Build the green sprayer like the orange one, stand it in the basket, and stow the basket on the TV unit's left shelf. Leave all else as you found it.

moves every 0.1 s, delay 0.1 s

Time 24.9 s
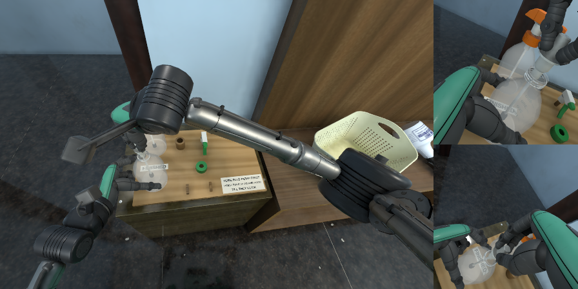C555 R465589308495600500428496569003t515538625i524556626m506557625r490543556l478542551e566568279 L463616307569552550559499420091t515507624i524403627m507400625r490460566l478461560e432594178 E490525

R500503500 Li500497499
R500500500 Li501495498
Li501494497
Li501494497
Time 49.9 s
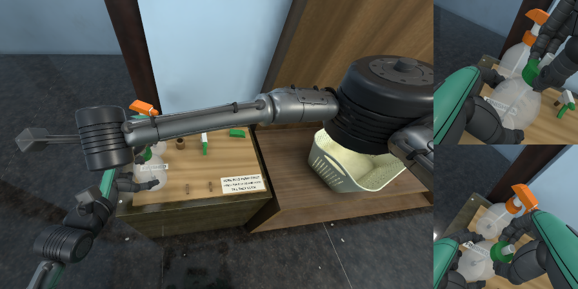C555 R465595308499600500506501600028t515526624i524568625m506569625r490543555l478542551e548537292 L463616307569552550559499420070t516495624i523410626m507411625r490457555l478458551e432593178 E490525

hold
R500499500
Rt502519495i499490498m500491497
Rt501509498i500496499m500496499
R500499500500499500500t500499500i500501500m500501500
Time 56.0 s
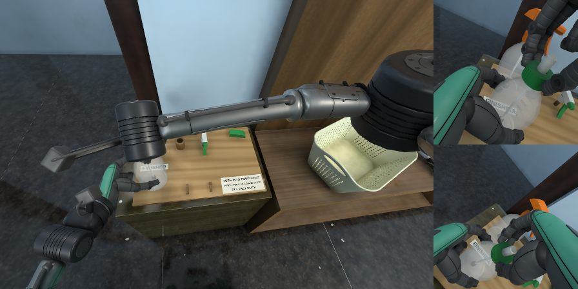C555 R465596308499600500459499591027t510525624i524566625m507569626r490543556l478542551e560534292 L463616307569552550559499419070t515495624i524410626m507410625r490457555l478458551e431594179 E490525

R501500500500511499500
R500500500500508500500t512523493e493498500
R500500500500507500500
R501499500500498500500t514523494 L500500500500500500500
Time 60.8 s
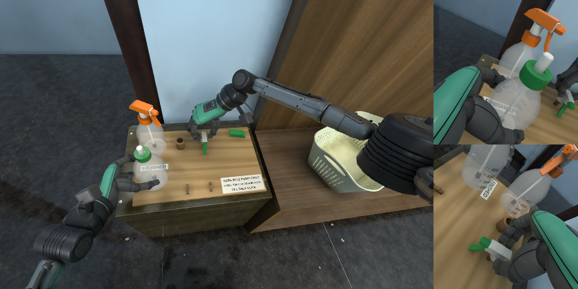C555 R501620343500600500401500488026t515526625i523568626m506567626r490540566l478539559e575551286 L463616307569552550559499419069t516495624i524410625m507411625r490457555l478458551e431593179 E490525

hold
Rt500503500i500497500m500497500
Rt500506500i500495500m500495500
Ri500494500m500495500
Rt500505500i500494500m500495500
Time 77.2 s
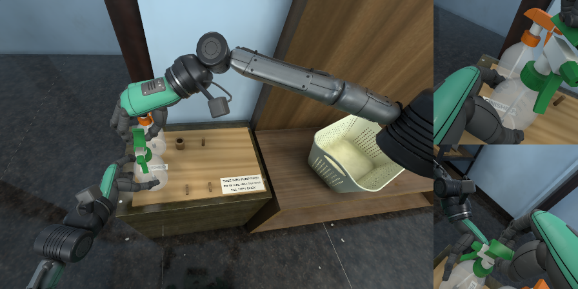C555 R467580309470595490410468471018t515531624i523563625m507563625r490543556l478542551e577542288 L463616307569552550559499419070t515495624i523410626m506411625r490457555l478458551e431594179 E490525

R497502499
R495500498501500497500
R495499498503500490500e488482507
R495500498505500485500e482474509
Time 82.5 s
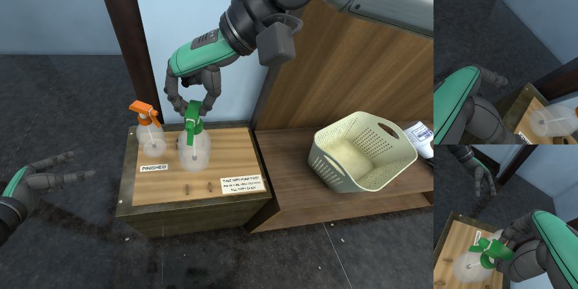C555 R500558313497600499402498519017t515530624i523563625m505562625r490543556l478542551e603517275 L423600302558543569581467452096t515509624i523400626m506397625r490460566l479461560e429591175 E490525

R548479507500519499500 L460485497494485491500
R548478507499519499500 L461484499494486491500
R548478508499518500500 L467480508494486490500
R549479508500518500500 L476476517495485490500
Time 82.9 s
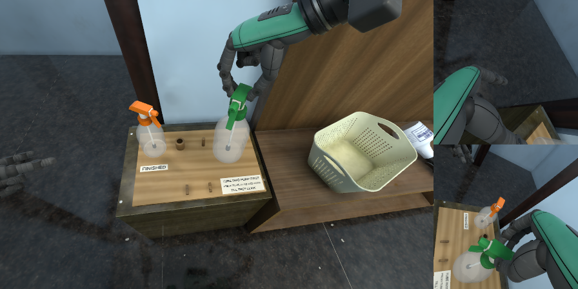C555 R521549316497600499411498546017t515530624i523563625m505562625r490543556l478542551e616518262 L406594302549542577583451474096t515509624i523400626m506397625r490460566l479461560e427594184 E490525

R550481508500518499500 L494477526495485491500e488505547
R550483508500519499500 L512480531494486491500
R551487508500519499500 L522481533494486491500
R552492508499518499500 L526483532494486491500
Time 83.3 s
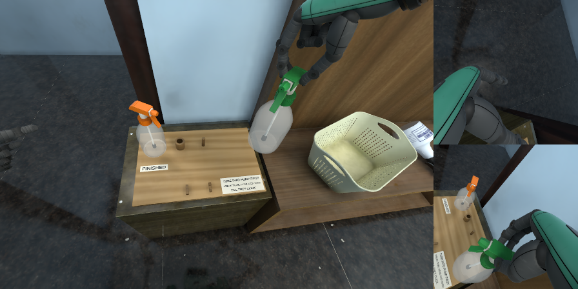C555 R540542319497600500425498566018t515530624i523563625m505562625r490543556l478542551e622519253 L404585312539542582579440493096t515509624i523400626m506397625r490460566l479461560e424596200 E490525

R552497508499518500500 L525486529495487492500
R552501509500519500500 L521488524496489493500
R553502508500519499500 L512493514498494496500
R553503508500518499500
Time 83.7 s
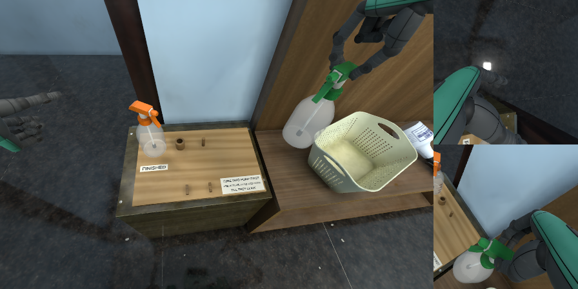C555 R566541323497600500450498586017t515530624i523563625m505562625r490543556l478542551e627523238 L414578325527544585570430514096t515509624i523400626m506397625r490460566l479461560e428594223 E490525

R552505508500518499500 L500499500500500500500
R552504508500519499500
R552504508500519500500e503506487
R552504508500518500500t503525491m500488495e503506489
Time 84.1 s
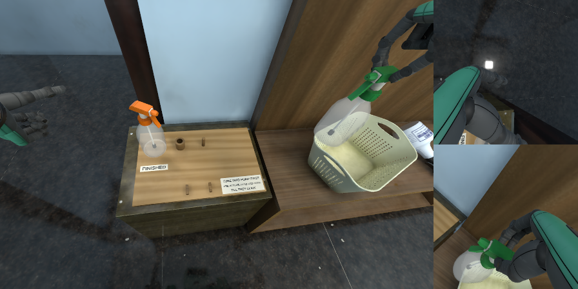C555 R589543327498600500475499597017t515530624i523563625m505562625r490543556l478542551e629525231 L414578325527544585570430514096t515509624i523400626m506397625r490460566l479461560e428594224 E490525

R552505508500518499500e502504492
R552504508501519499500e502502494
R550506507500518499500e501502496
R546508507500517500500e501501498
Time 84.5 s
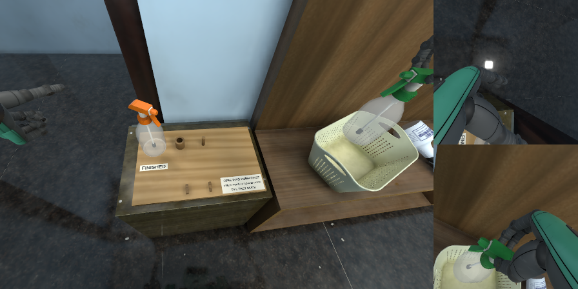C555 R612545330498600501503499600017t516530624i523563625m506562624r490543556l478542551e629526228 L414578325527544585570430514096t515509624i523399626m506397625r490460566l479461560e428594224 E490525

R534511506500513500500e501501498
R521513503500509499500e501501498
R510509501500505499500e500502498
hold
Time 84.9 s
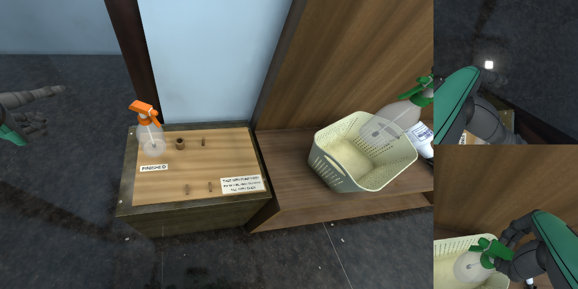C555 R625550332498600501521500598017t516530624i523563625m506562624r490543556l478542551e629527227 L414578325527544585570430514096t515509624i523399626m506397625r490460566l479461560e428594224 E490525

hold
R499498500501500499500
hold
R500499500500500500500
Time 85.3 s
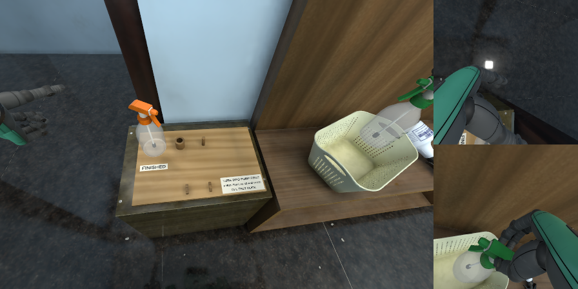C555 R625550332499600502521499598017t516530624i523563625m506562624r490543556l478542551e629527227 L414578325527544585570430514096t515509624i523399626m506397625r490460566l479461560e428594224 E490525

hold
hold
hold
R499511499 Lt500494501i501500500m500502500
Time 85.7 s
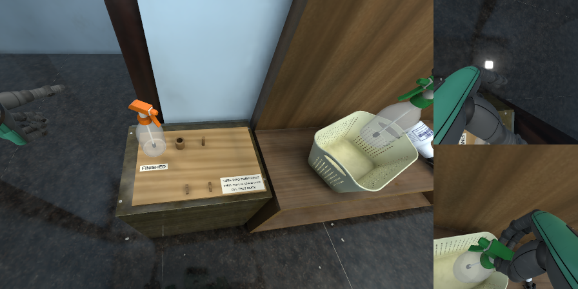C555 R625550332499600501521499598017t516530624i523563625m506562624r490543556l478542551e629527227 L414578325527544585570430514096t515509624i523399626m506397625r490460566l479461560e428594224 E490525

R498524499 Lt500489501i501505500m500508500
R499532499 Lt500486501i500509500m500512500
R499535500 Lt500489500i500506499m500512500
R499537499 Lt500490500i500503498m500512500
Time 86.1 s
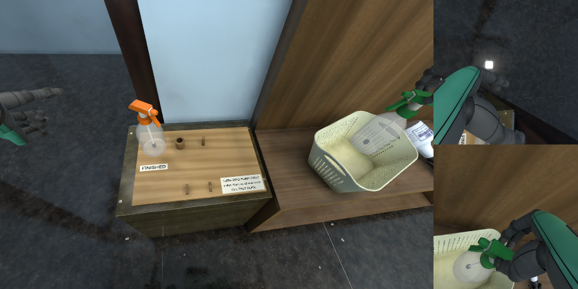C555 R625563332499600501521499598017t516530624i523563625m506562624r490543556l478542551e630527224 L414578325527544585570430514072t515495625i523409627m506408625r490460566l479461560e428594224 E490525

R499537499 Lt500489500i500505499m500512500
R499536499 Lt500489500i500510500m500512500
R500534500 Lt500492500i500511500m500505500
R500528500e501503500 Lt500498500i500510500m500505500
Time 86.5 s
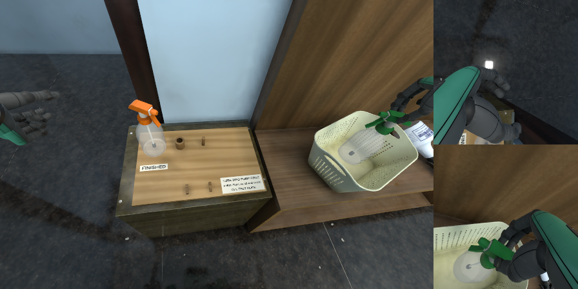C555 R625579332499600501522499598017t516530624i523563625m506562625r490543556l478542551e630528223 L414578325527544585570430514048t515483625i524418626m506422625r490460566l479461560e428594224 E490525

R500521500e501503501 Lt500498500i500504500m500504500
R500514500e501501501 Lt500501500m500501500
R500509499e501500500 Lt500495499i500503499m500502499l500499499
R499506499e500501500 Lt500499500m500501500
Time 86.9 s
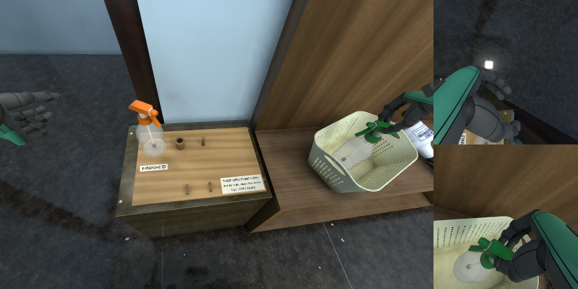C555 R625586332499600501522499598017t516530624i523563625m506562625r490543556l478542551e630529224 L414578325527544585570430514043t515481625i524423626m506425625r490460566l478461560e428594224 E490525

R499505500 Lt500494499i500503499m500503499
Lt500501500i500501500m500500501
Lm500499500
hold
hold
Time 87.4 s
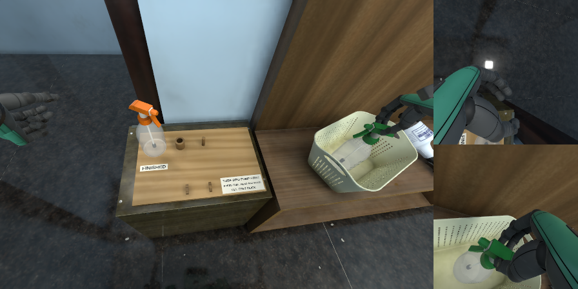C555 R624587332499600502522499598017t516530624i523563625m506562624r490543556l478542551e630529224 L414578325527544585570430514040t515480624i524426625m506425625r490460566l478460559e428594224 E490525

R501500500t501513496i499494498m500494497
R501499500500499501500t500501500i500499500m500499500
R500499500t500499500i500501500m500501500
R500497500t500499500i500502500m500502500
R500488498t500499500i500502500m500502500
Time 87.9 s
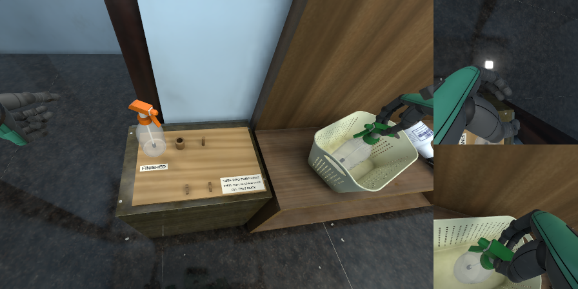C555 R624587332498600501521499598021t516528625i523564626m506563625r490543556l478542551e630529224 L414578325527544585570430514040t515480624i524426625m506425625r490460566l478460559e428594224 E490525

R501478496t500498500i500503500m500503500
R501473492t500493500i500508500m500508500r500498504l501498502
R502475488500501500500t500492500i500508500m500509501l501497503
R503479485r500498507l500498505
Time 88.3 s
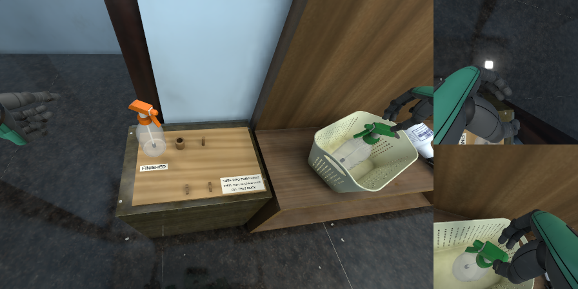C555 R625578330498600502521499598032t516523625i523570626m506570625r490542558l479540552e630529220 L414578325527544585570430514040t515480624i524426625m506425625r490460566l478460559e428594224 E490525

R502483484l500500504
R501490490t499499500m501501500r500500504l500500503
Rr500500502
R500499500r500500502l500500502
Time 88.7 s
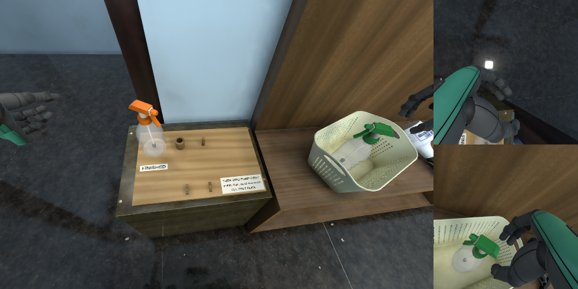C555 R626572325498600502522498598040t515519625i523574626m506574626r490541564l478539557e630529216 L414578325527544585570430514040t515480624i524426625m506425625r490460566l478460559e428594224 E490525

hold
Rl501500502
Rr500500501
B500499500
B499496500
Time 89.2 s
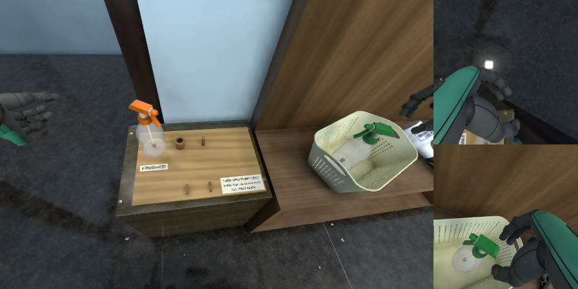C555 R625572325498600502522499598040t515519625i523574626m507574626r490540566l479539560e630529216 L414578325527544585570430514040t515480624i524426625m506425625r490460566l478460559e428594224 E490525

B497491500
B495486500
L501499499500500500500 B494481500
B492477500
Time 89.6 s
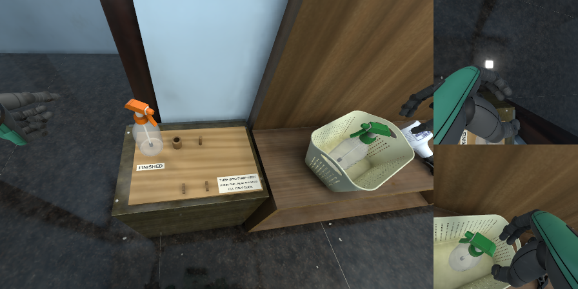C555 R626572325498600502522499598040t515519625i523574626m507574626r490540566l479539560e631529216 L415578325527544585570430514040t515480624i524426625m506425625r490460566l478460559e430594223 E490525

B491472500
B490468500
B489464500
B487461500
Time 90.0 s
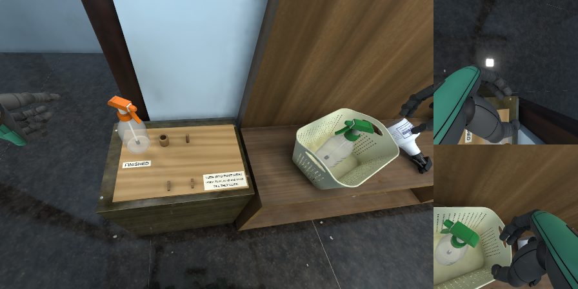C555 R626572325498600502522499598040t515519625i523574626m507574626r490540566l479539560e632529215 L414578325527544585570430514040t515480624i524426625m506425625r490460566l478460559e430594223 E490525

B486457500
B485454500
B484451500
B483448501
